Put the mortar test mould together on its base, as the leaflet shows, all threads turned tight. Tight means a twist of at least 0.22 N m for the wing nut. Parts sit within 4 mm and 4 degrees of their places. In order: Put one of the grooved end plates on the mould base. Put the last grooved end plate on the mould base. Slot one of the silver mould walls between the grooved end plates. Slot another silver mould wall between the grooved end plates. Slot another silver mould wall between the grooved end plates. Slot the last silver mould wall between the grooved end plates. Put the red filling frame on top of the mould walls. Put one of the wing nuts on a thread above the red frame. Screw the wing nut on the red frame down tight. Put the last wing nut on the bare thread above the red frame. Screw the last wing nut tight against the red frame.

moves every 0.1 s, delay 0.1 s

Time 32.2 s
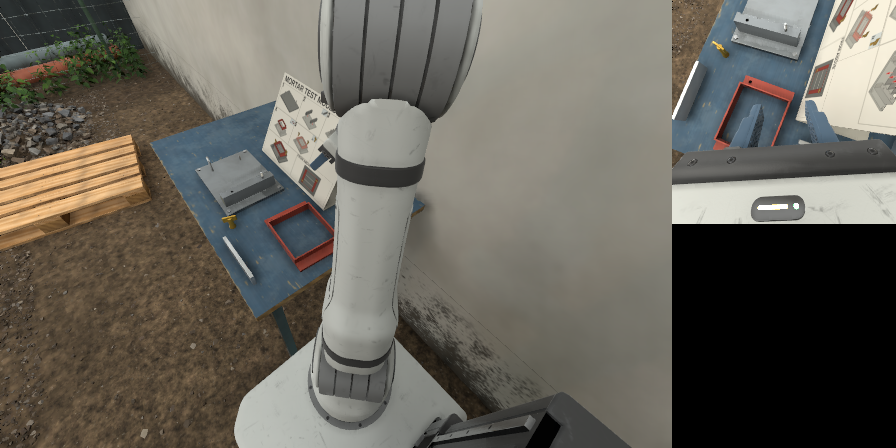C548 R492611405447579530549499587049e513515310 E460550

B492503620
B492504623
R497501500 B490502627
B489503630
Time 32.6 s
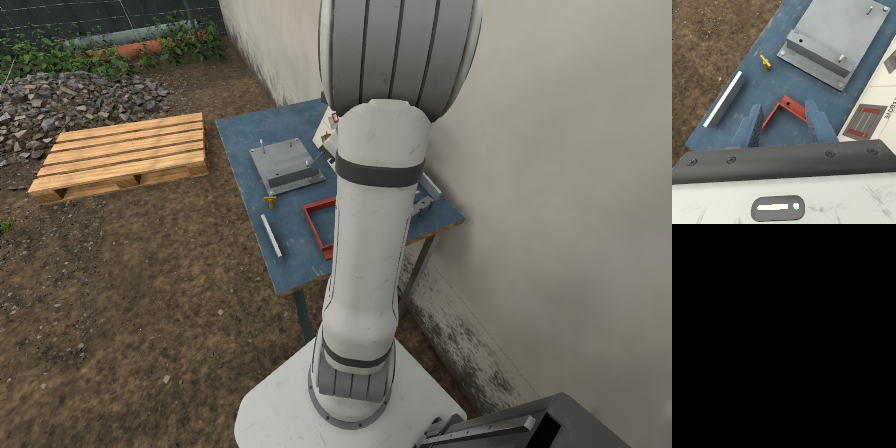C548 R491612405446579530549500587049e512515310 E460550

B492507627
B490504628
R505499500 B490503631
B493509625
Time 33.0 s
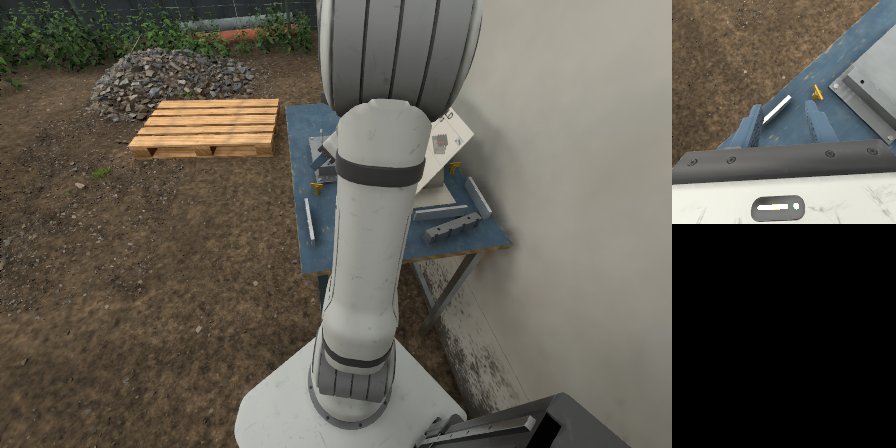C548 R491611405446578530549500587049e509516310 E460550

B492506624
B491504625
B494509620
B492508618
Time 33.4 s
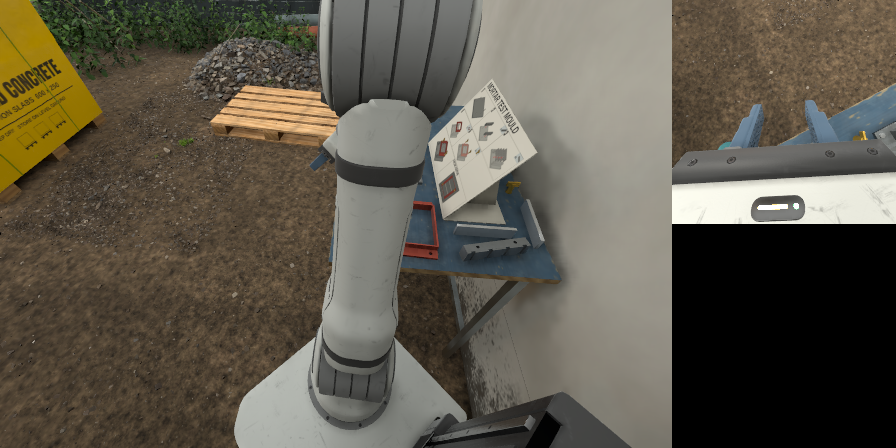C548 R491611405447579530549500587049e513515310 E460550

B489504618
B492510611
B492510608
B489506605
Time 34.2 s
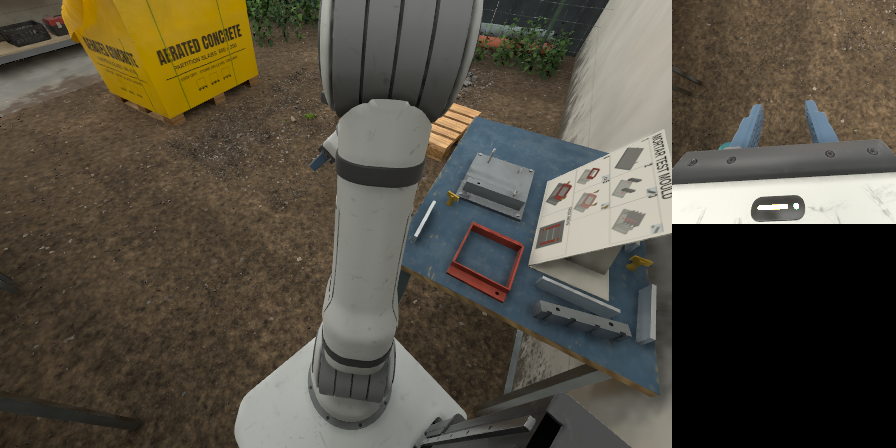C548 R491611405446579530549500587049e511515310 E460550

B492514581
B491511577
B491512574
R502500500 B493515566
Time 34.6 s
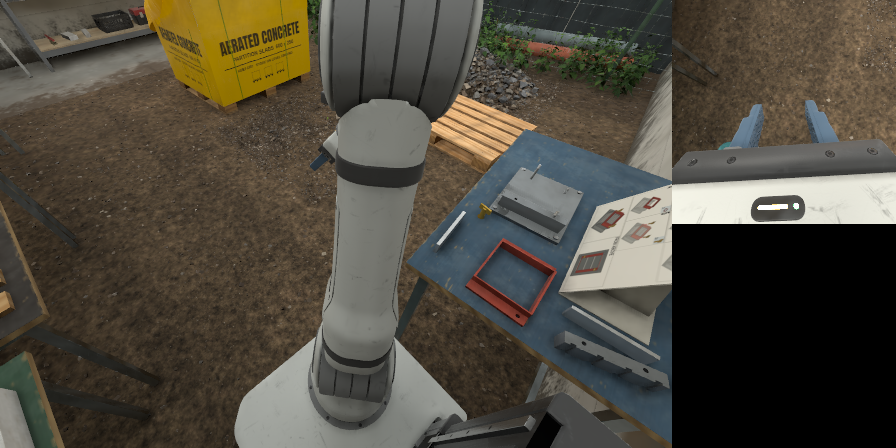C548 R491611405446579530549500587049e511515310 E460550

B492514561
B493514558
B495515550
R498500500 B496515543
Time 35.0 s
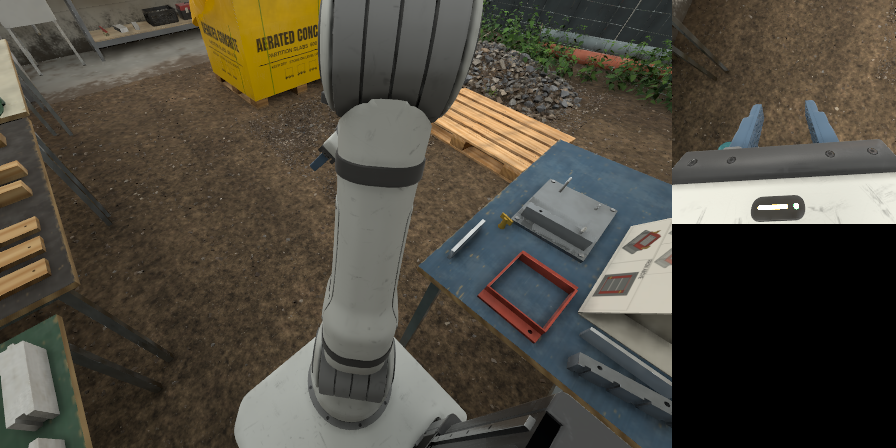C548 R492611405447579530549499587049e513515310 E460550

B497515535
B498515526
hold
hold
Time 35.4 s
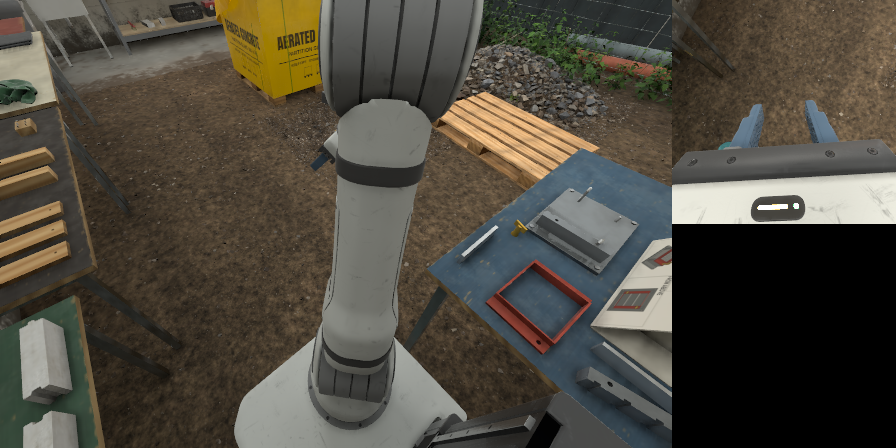C548 R492611405447579530549499587049e513515310 E460550

R503500501
R501500501
hold
hold
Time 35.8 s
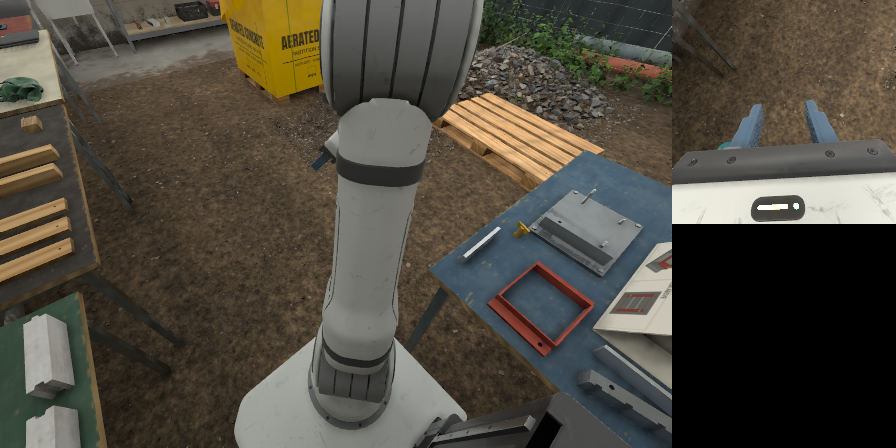C548 R492611405447579530549500587049e513515310 E460550

B500500500
B501500498
B505500494
B510500488
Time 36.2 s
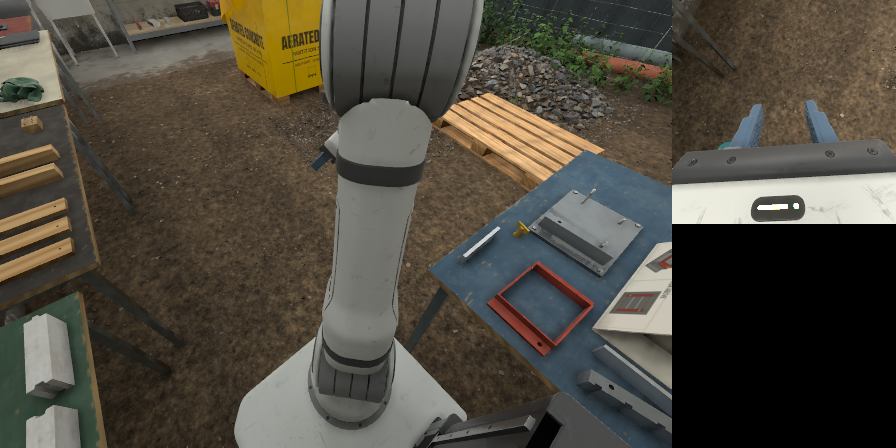C548 R492611405446579530549499587049e512515310 E460550

B514500479
R500500501 B517499467
R501500500 B521499457
B525498449
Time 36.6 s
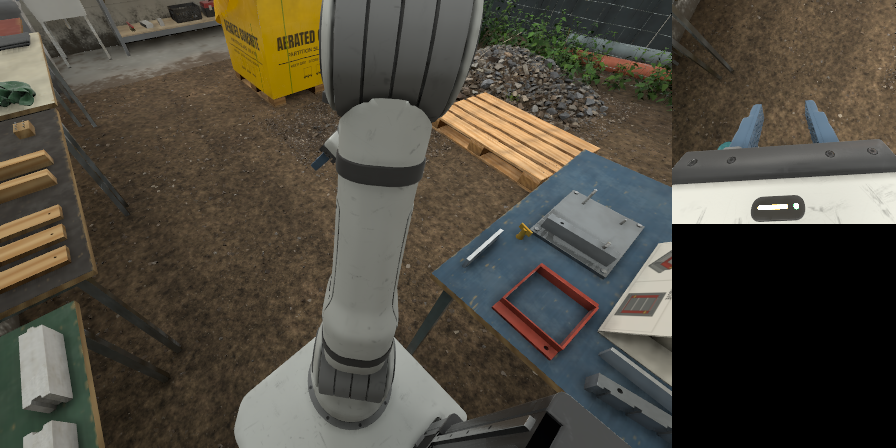C548 R492611405447579530549499587049e512515310 E460550

R500501501 B530497441
B534497433
R501500501 B538496426
B540495419
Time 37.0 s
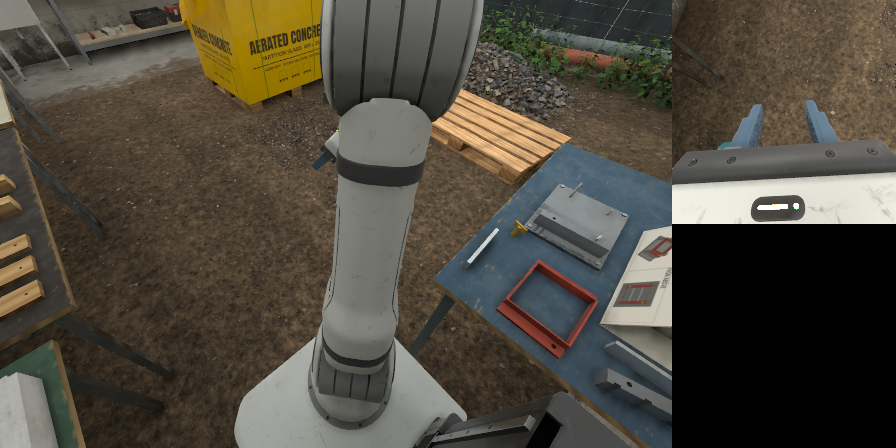C548 R493612405447579530549500587049e513515308 E460550

B543493413
R501500500 B547491410
B549491410
B551491408
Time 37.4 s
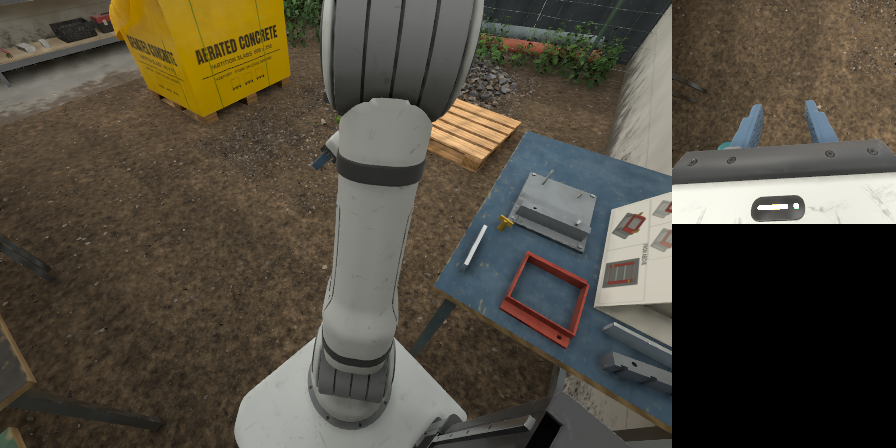C549 R493612405447579530549500587049e513516310 E460550

B555488408
B557488412
B556491414
B558487416
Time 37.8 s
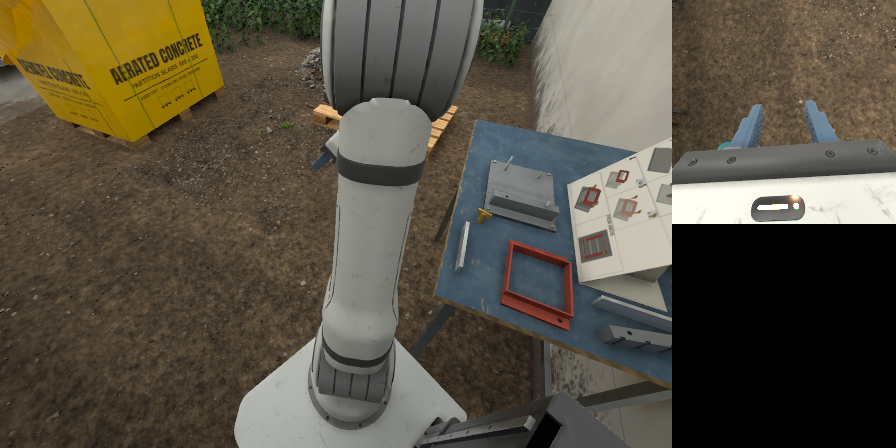C548 R493611406447579530549499587049e513515311 E460550

B560484421
B557489423
B558486423
B561482429
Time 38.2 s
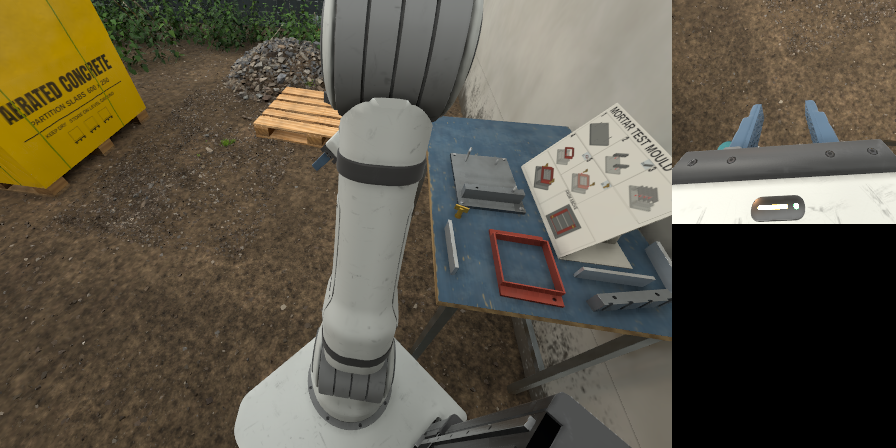C548 R493610406447579531549499587049e513515312 E460550

B560485425
B560485421
B562481424
B559482423
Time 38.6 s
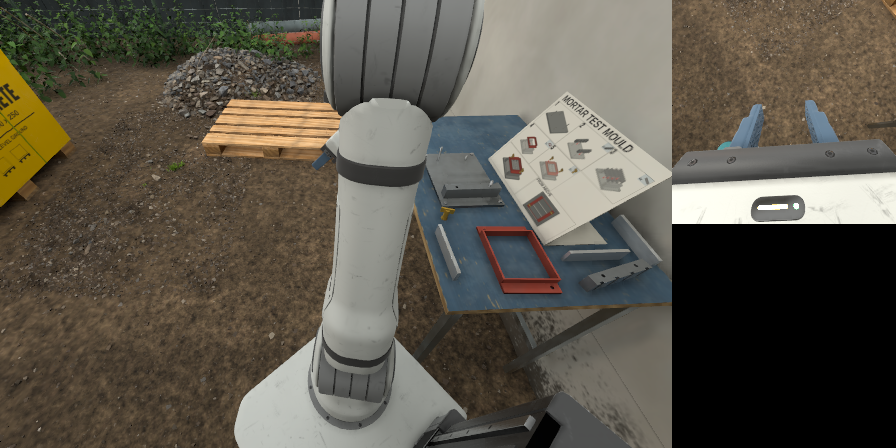C549 R493611405447579530549499587049e513515310 E460550

B554484424
B554480433
B551478436
B546481436
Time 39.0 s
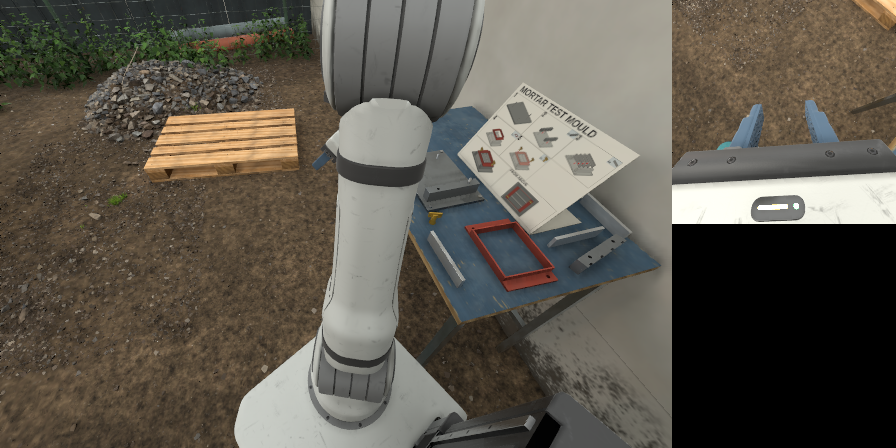C549 R493612405447579530549500587049e514516307 E460550

B545478441
B543476447
R500503504 B537478449
B534476453
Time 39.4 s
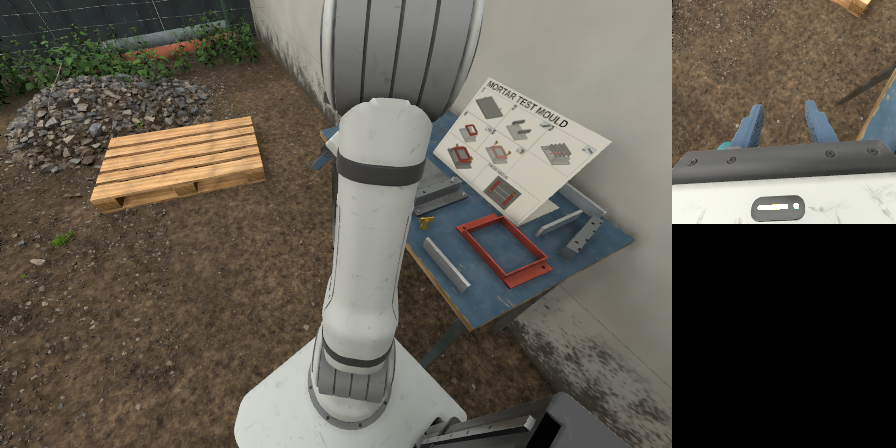C548 R493611406447579530549499587049e514515309 E460550

B530474462
B526474465
B521474470
R500498498 B517473479
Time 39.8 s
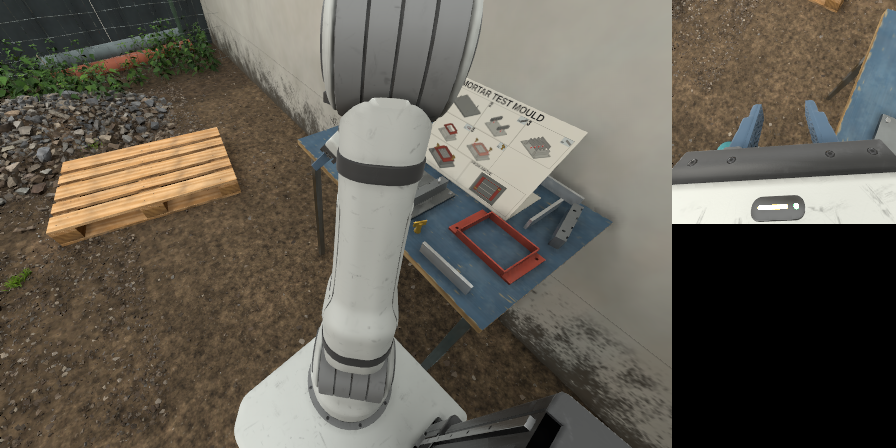C548 R493611406447579530549499587049e513515311 E460550

B512472486
B508472492
R500499498 B504471500
hold
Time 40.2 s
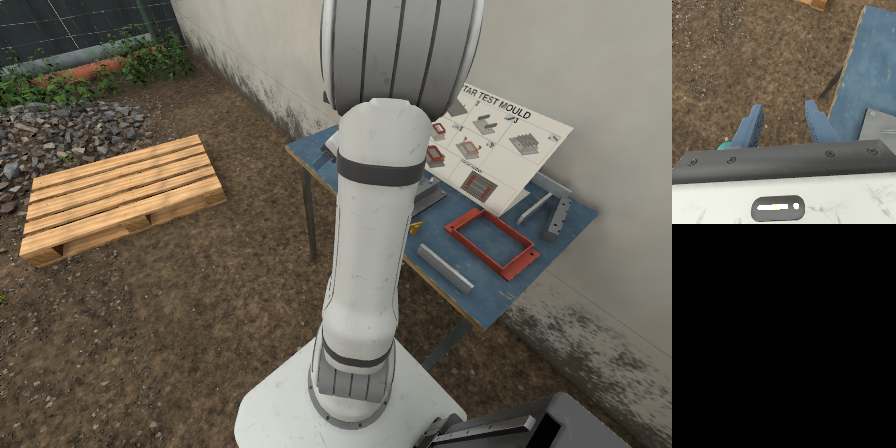C548 R493611405447579530549500587049e513515310 E460550

R499500500
hold
hold
hold
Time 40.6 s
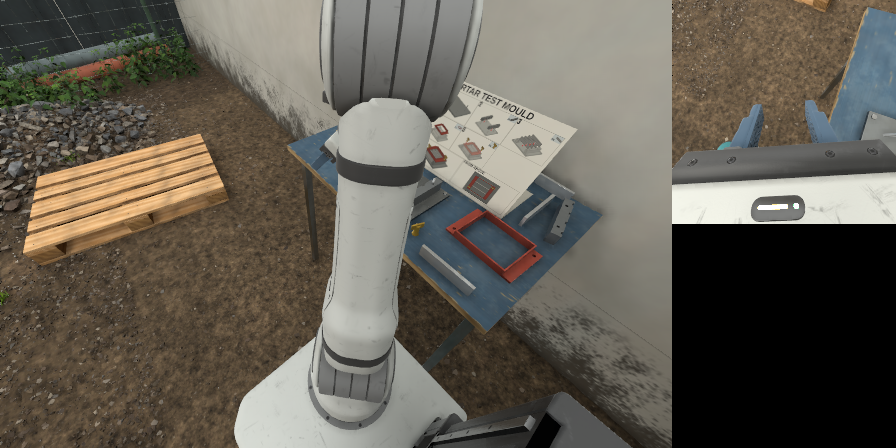C548 R492611405447579530549499587049e513515310 E460550

hold
B500500499
B504500495
B509500485
B515499470
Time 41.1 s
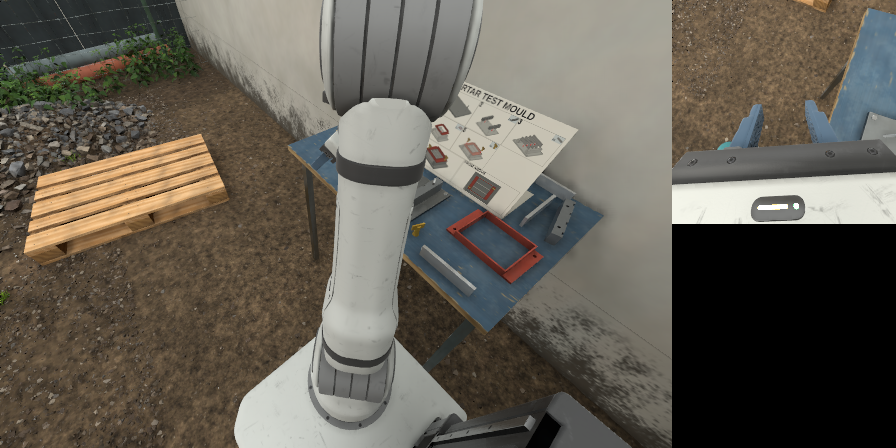C548 R492611406447579530549499587049e512515311 E460550

B522499458
R501500501 B529498446
B535498436
B540498426
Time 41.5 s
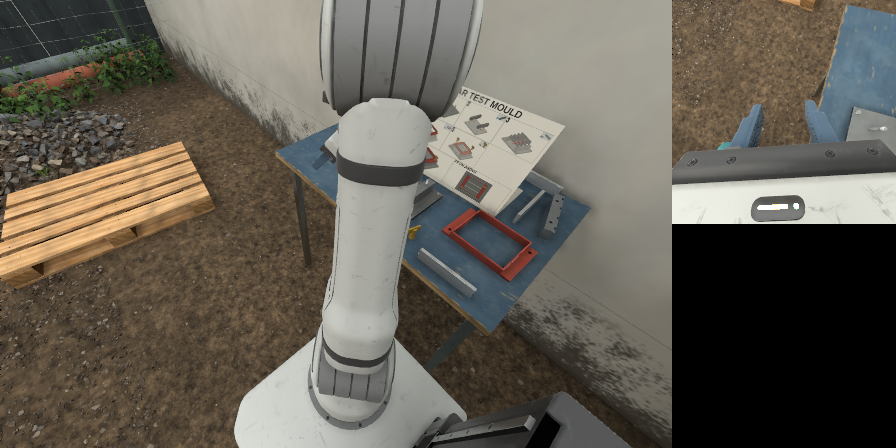C548 R493611406447579530549499587049e512515312 E460550

R501500500 B545497416
B549496408
B551496400
B553494396
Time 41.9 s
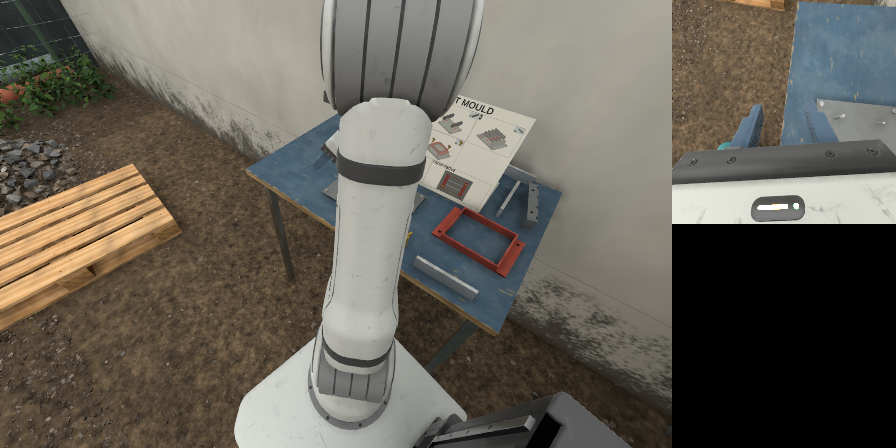C548 R493611406447579530549499587049e513515310 E460550

R501501501500501500500 B553492393
B552491392
B550490398
B548486410
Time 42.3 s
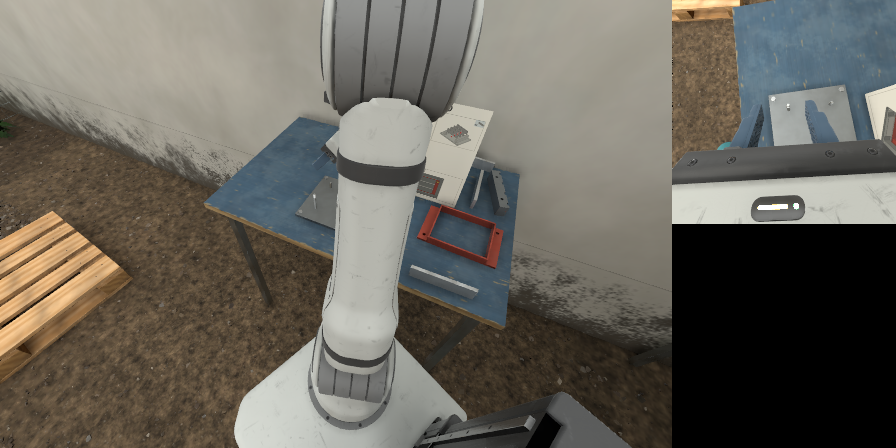C548 R493612406447579531550499587049e512515312 E460550

B545485421
R499500500 B540485430
B536483443
B532480458
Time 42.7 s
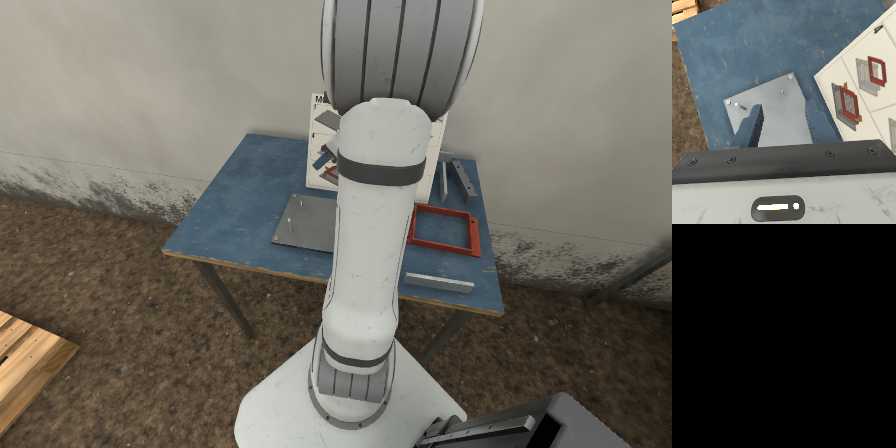C548 R493611406447579531550499587049e512515312 E460550

B525481467
R500498497500499500500 B519480480
B512479495
R500501501
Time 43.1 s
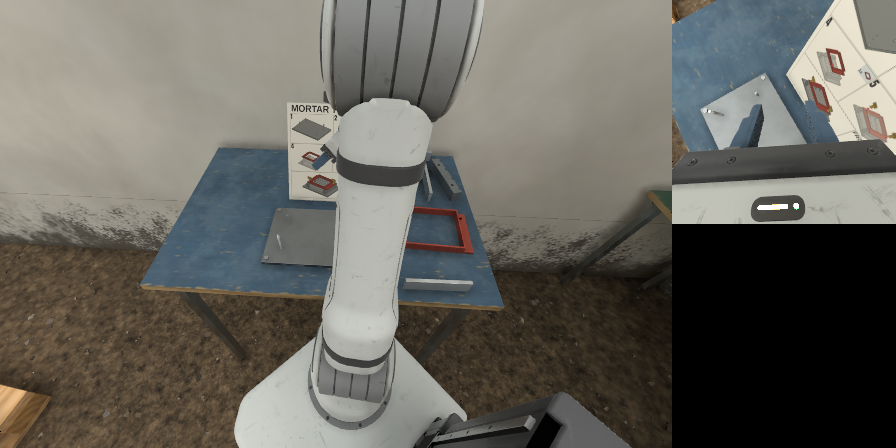C548 R493611406447579530549500587049e513515310 E460550

R499500499
hold
hold
R500500500
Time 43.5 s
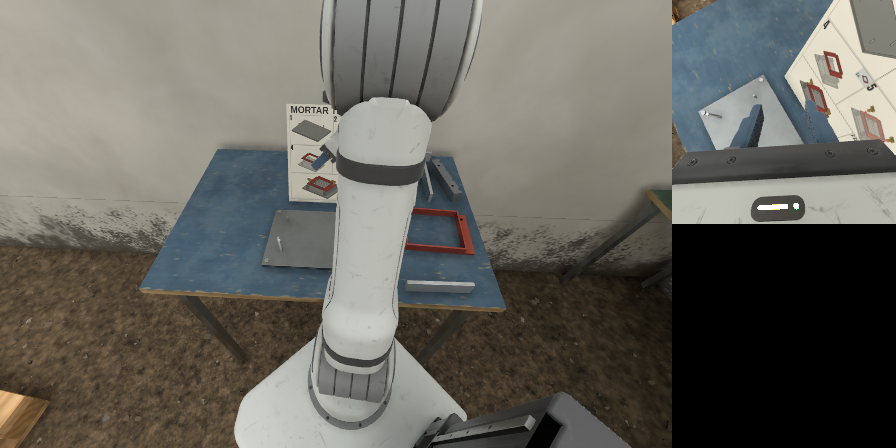C548 R492612406447579530549500587049e513515310 E460550

hold
hold
hold
hold
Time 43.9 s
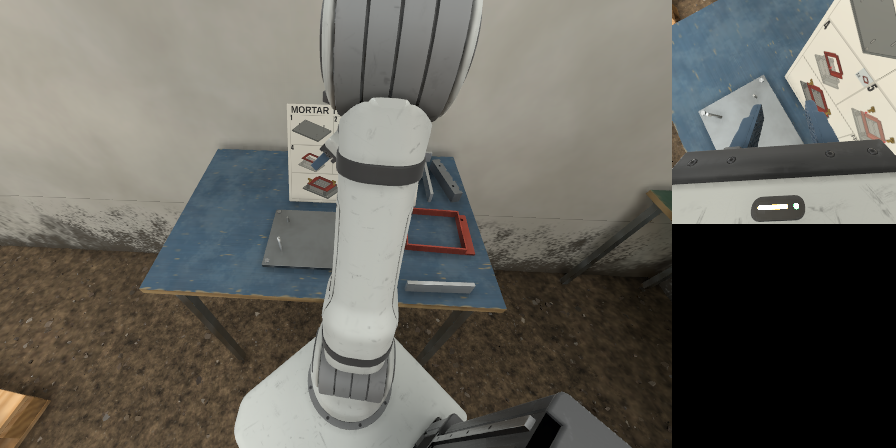C548 R493612406447579530549500587049e513515310 E460550

R517503505498502499500 B500500500
R535506511495504498500
R551510517492507497500
R557511518490510495500
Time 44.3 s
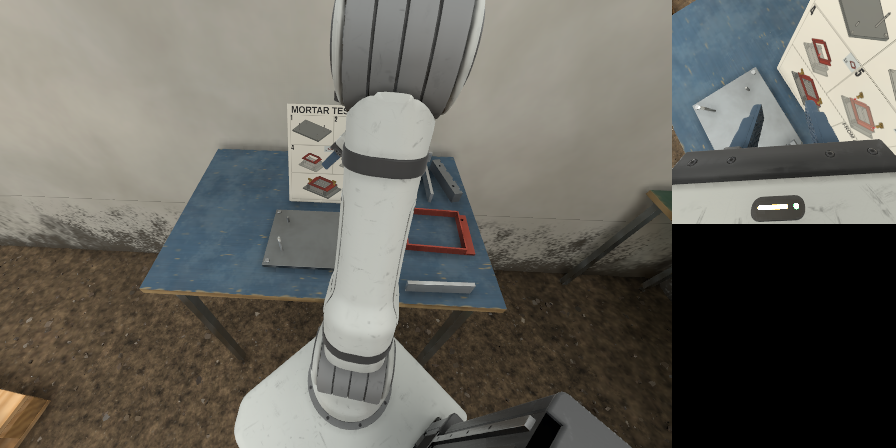C548 R505614409450582528553504584049e516517316 E460550

R560511517489511494500
R562510517489512494500
R562511516490512494500
R562511514490512494500
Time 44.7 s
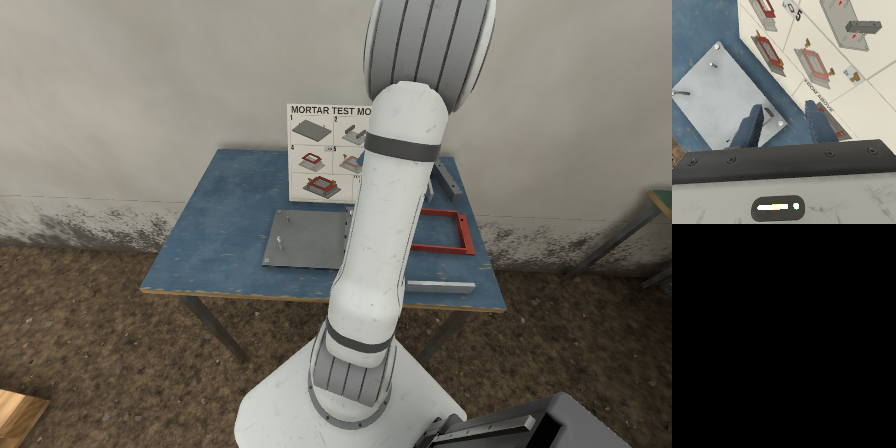C548 R530618416461589522567511573049e524522326 E460550

R562511512490512493500
R563510512491512493500
R563511512492512493500
R562512514492513492500
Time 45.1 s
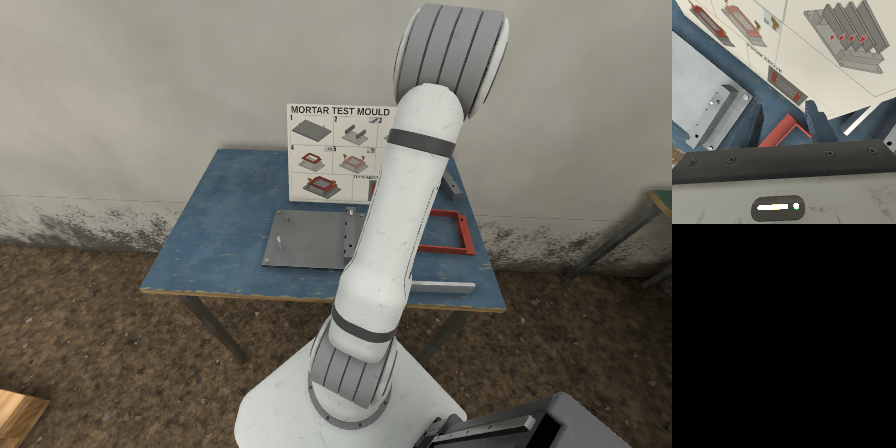C548 R556622421472595516579514559049e534530336 E460550

R560513519492513492500
R557514525492513492500
R553516531493513492500
R549519535493513492500
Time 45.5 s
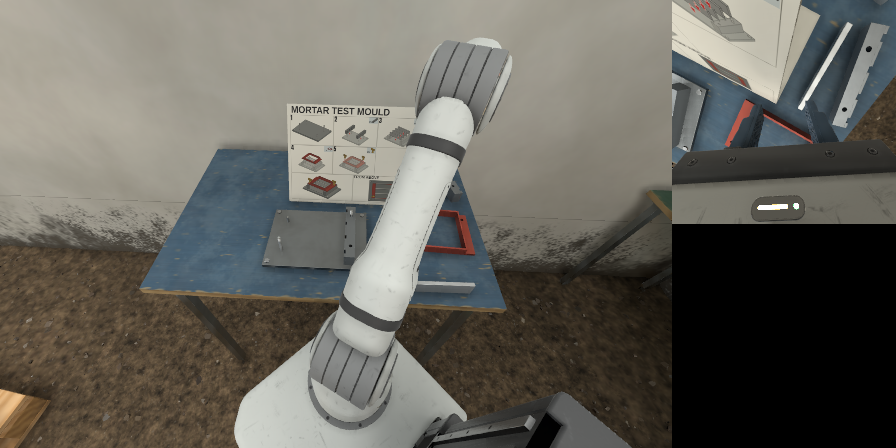C548 R582629432486599508591510539049e545543348 E460550

R545525537494513491500
R541531536495513491500
R529534527496511492500
R517534517496509494500
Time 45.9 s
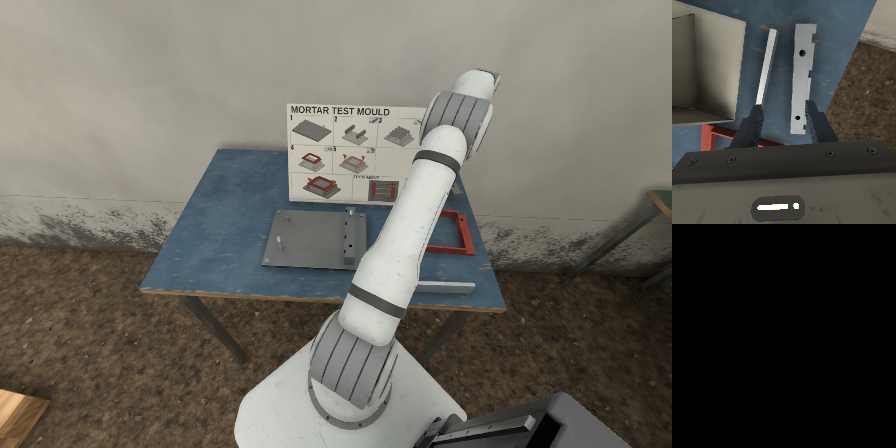C549 R596640443497600502597503524049e553566362 E460550

R506522508498505496500
hold
hold
hold
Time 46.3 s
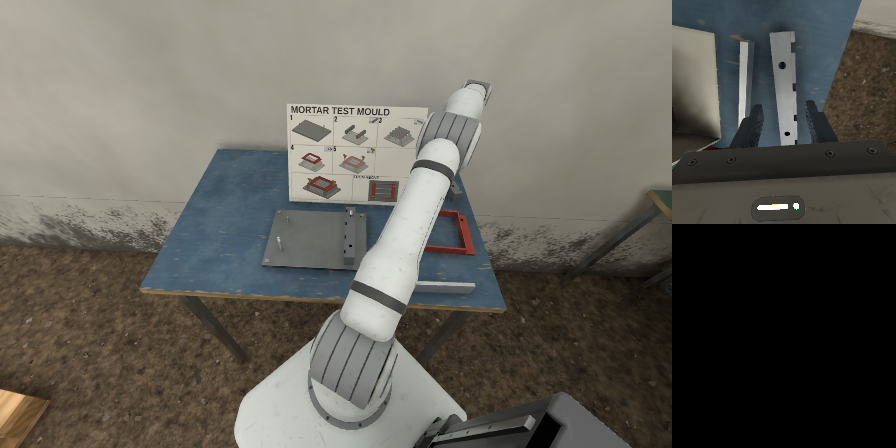C548 R598645445500600500598500520049e553572365 E460550

hold
hold
hold
R500500501
hold
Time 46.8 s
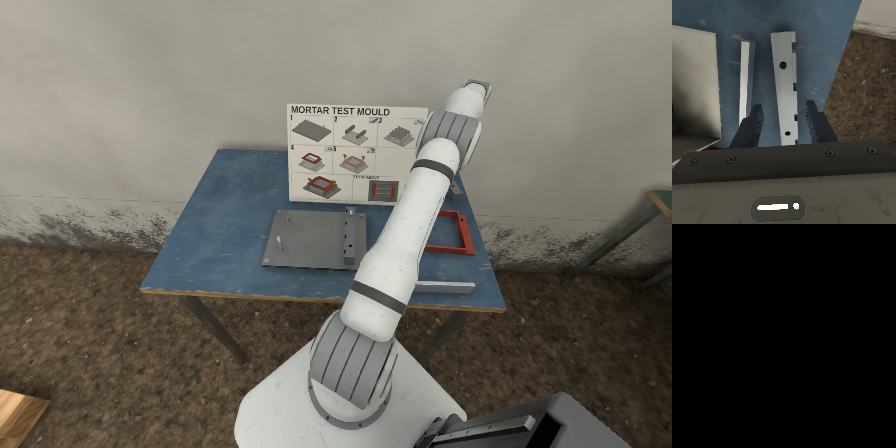C548 R598645445500600500598500520049e553572365 E460550

hold
hold
R502511494500501500500
R505523490500502500500
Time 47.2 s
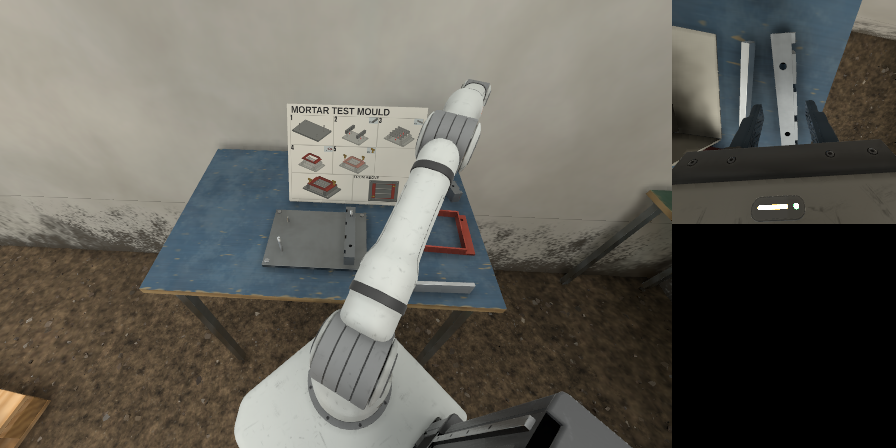C548 R598647445500600500598500520049e554571365 E460550

R505533491500502500500
R502535497
R500529500
R500517500500500500460
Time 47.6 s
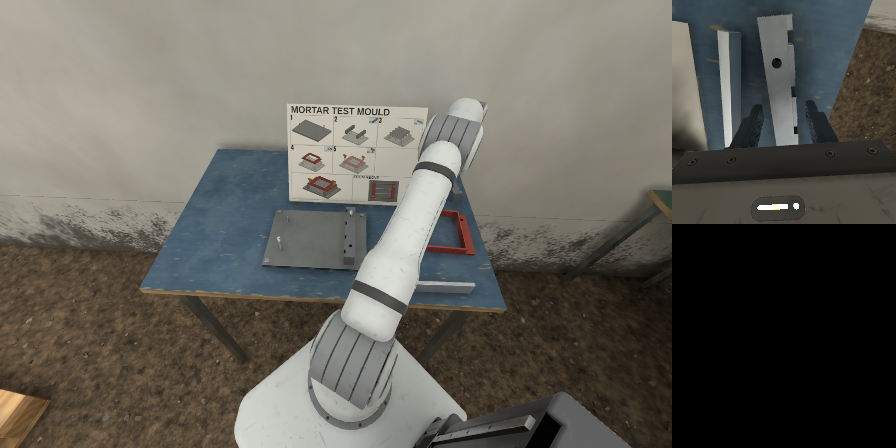C549 R599660443500600500598500518049e555574366 E460550

R500506499500500500460
R500501500500500500460
R500499500500500500460
hold
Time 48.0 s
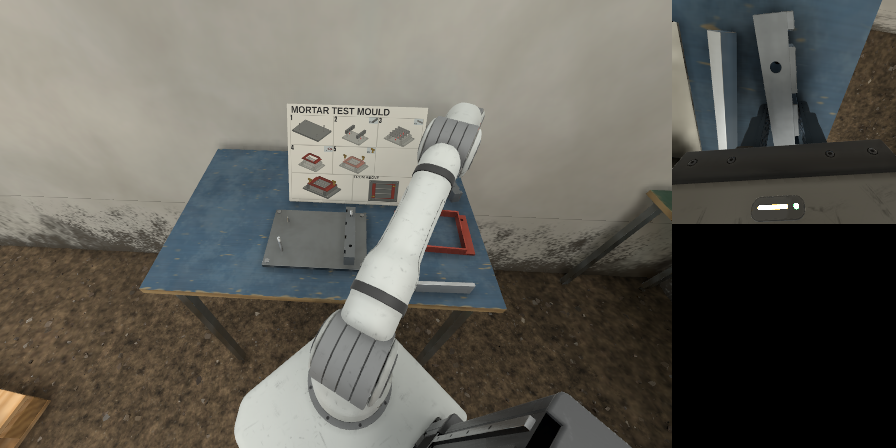C548 R599662443500600500598500518029e555575366 E460550

hold
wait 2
R500482500
R499464498
R497446489
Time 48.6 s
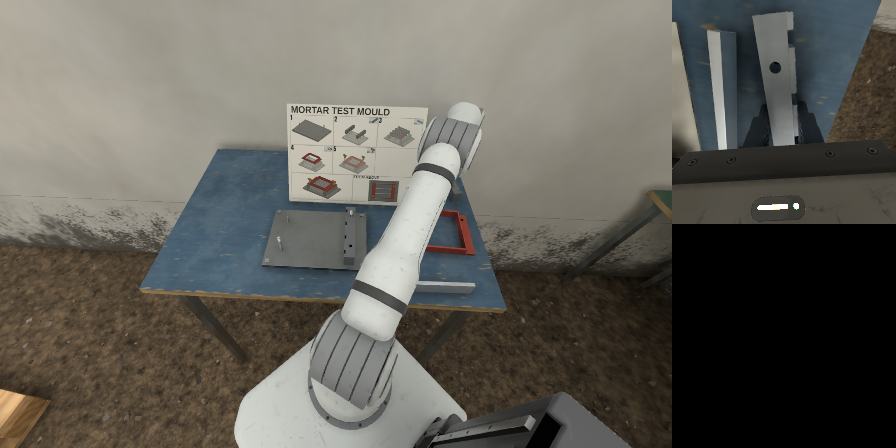C549 R599660442500600499598501518029e554573364 E460550

R493437475501501499500
R488447460501502500500
R482460451501503500500
R476473445500503500500
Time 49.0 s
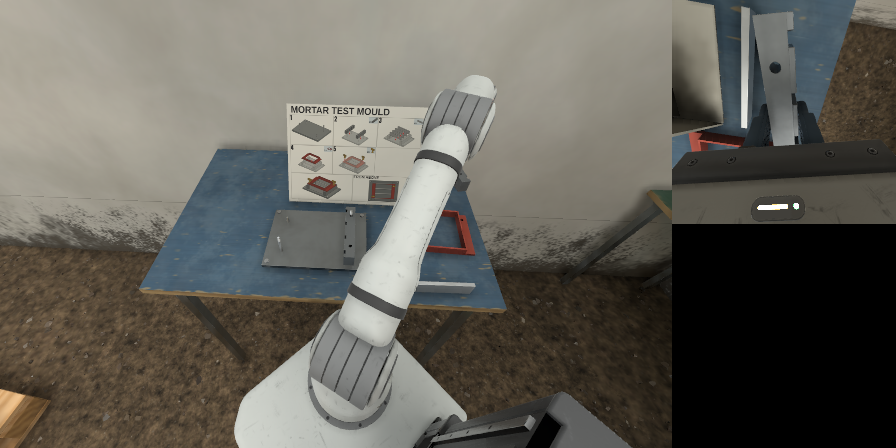C549 R596640431500600500599500516029e549550352 E460550

R472476446
R466480448499502500500
R461482451499503500500
R454484458500503500500
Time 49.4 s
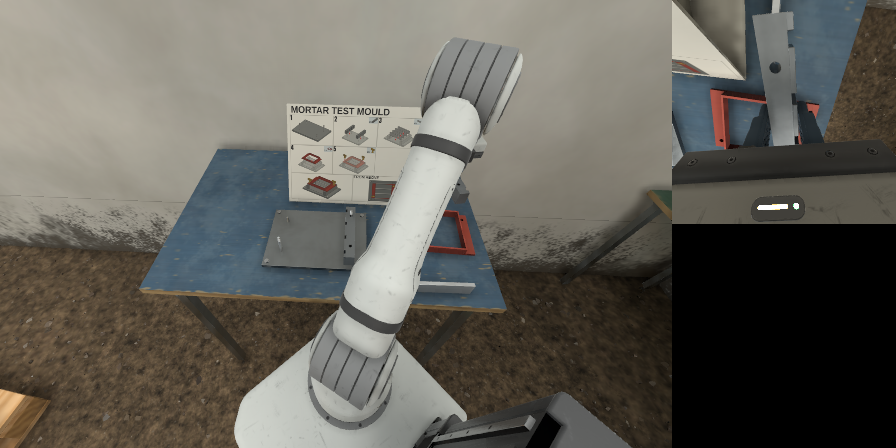C549 R581633407500600500599500512029e539532336 E460550

R449486466500502500500
R444489475500502500500
R440491481499503500500
R438493487
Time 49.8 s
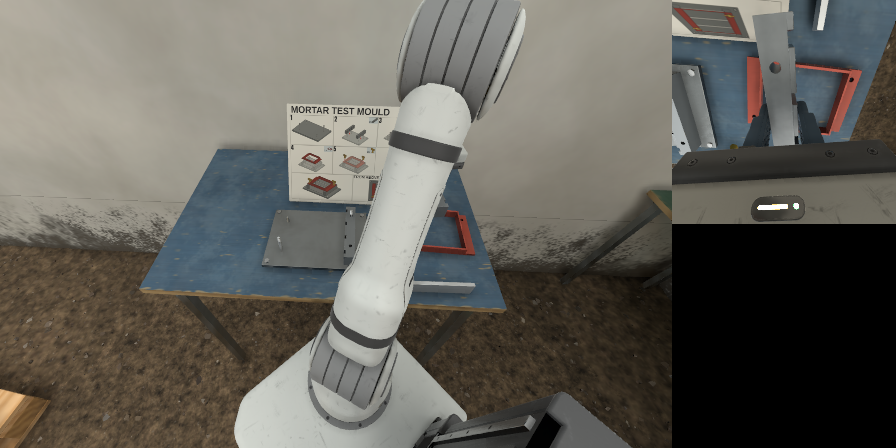C549 R562631397500600501600500509029e526522324 E460550

R437494491500502500500
R437496495500503500500
R437497496
R437498496500502500500
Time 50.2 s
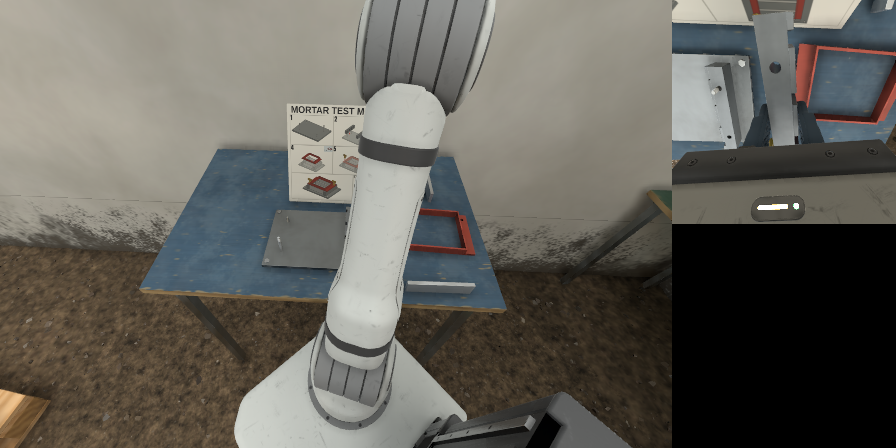C549 R537630393501600500600499504029e516518319 E460550

R437500495500502501500
R437501493500503501500
R438502492500503500500
R438503491
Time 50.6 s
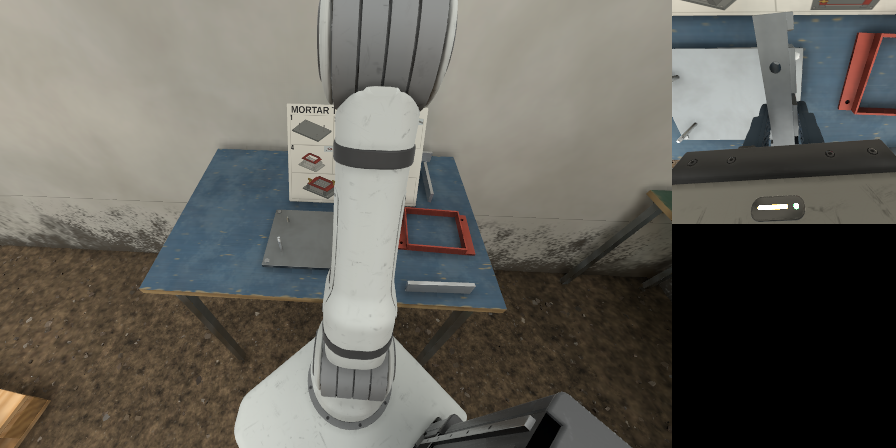C549 R511633390500600500600500501029e509517316 E460550

R438504489500502500500
R438505488500503501500
R440505488
R447506488500502500500
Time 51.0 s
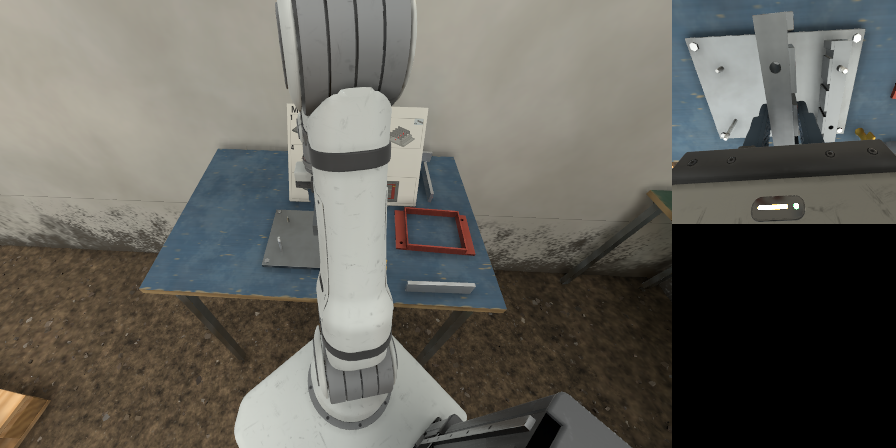C549 R486636386500600500600500497029e501518317 E460550

R456507490
R474506494
R490504499
R499501501
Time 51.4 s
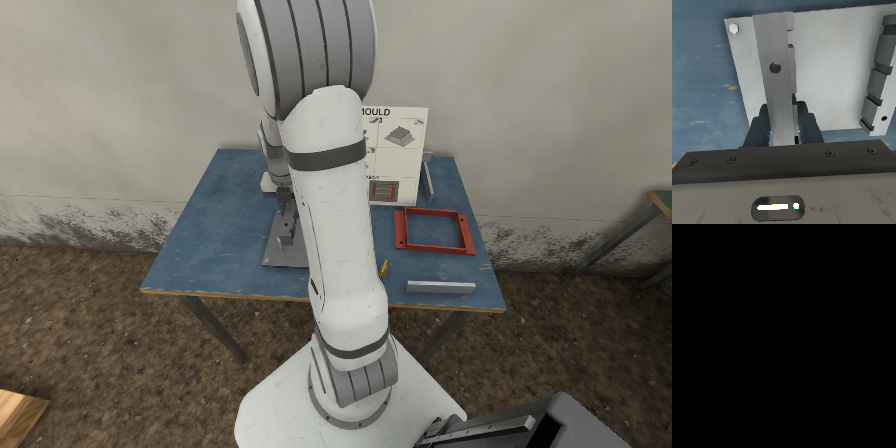C549 R472641382501600500600499495029e496519319 E460550

R500499501
hold
hold
hold
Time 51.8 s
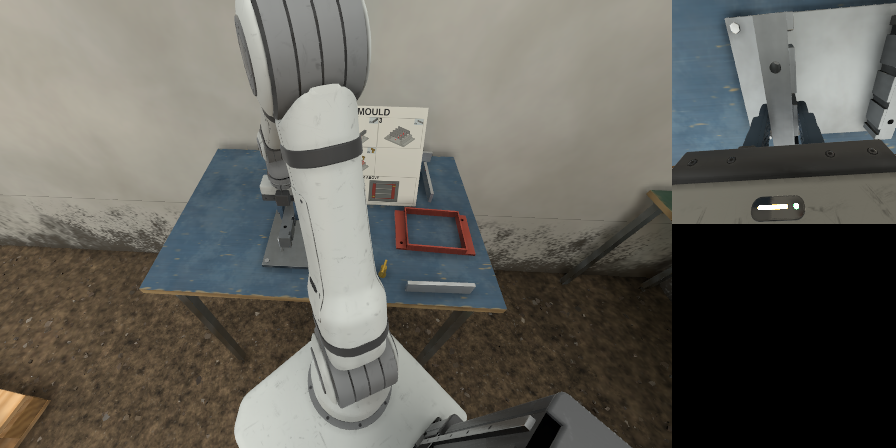C549 R471642383500600500600500496029e496519320 E460550

hold
hold
R501494499
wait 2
R500495499
hold
R499495499500501500500
R491496499
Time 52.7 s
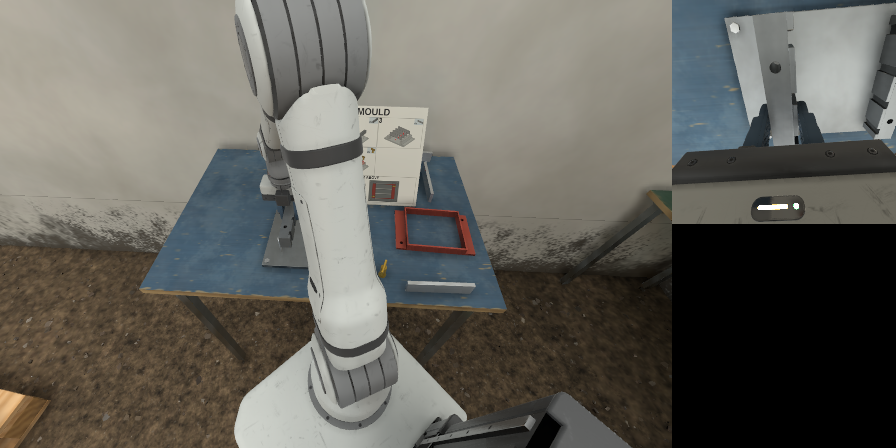C549 R471642383500600500600500495029e496519320 E460550

R484497500500501500500
R484497500500501500500
R491496500
R497495499
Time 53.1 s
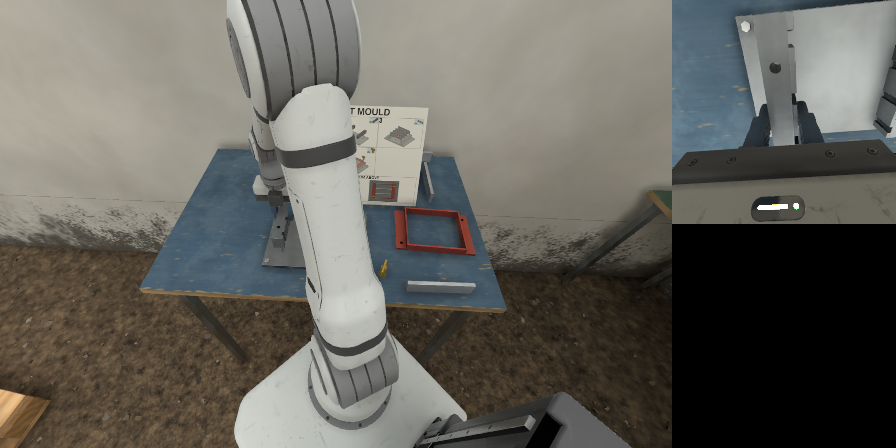C549 R466643383500600500600500494029e493520321 E460550

R499497499
R500500499
R500503500
R501503499
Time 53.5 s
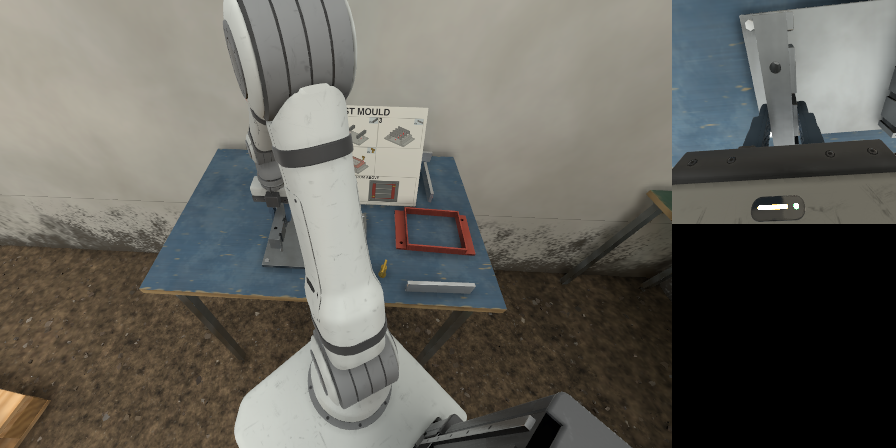C549 R465644383500600500600500494029e492521322 E460550

R501503499
R501500499
R501497500
R501495501
